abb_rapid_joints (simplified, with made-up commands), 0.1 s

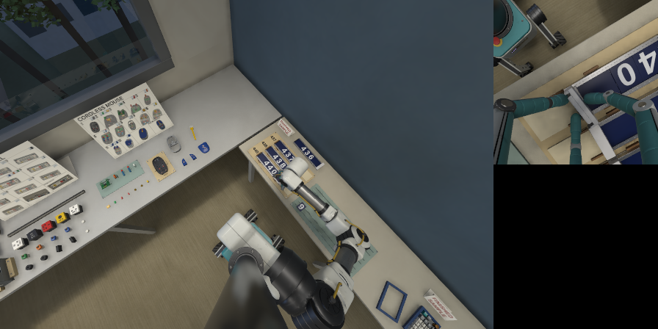R joints 50 15 -86 109 50 -92 71, 403 106 16, 1 7 -100, 94 34 3, 24, tips 0 -18 199, 17 10 199, -16 9 200. Torso joints 454. Base. Camera 19 34 1145, 26 25 -93, 69 -72 0
MoveAbsJ [49.7,14.8,-85.8,109.2,50.1,-92.0,70.8], v10, fine, tool0;
g_MoveTo 24.2;
Set_thumb [0.0,-17.7,199.5];
Set_index [16.8,9.8,199.4];
Set_middle [-15.9,9.2,199.7];
Set_torso [454.2];
Set_base [0.0,0.0,0.0];

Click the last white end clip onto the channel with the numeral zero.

MoveAbsJ [49.7,14.7,-85.8,109.0,50.1,-92.0,70.7], v10, fine, tool0;
g_MoveTo 0.0;
Set_thumb [0.0,-2.7,193.9];
Set_index [-3.3,-1.8,191.8];
Set_middle [3.2,-1.8,191.6];
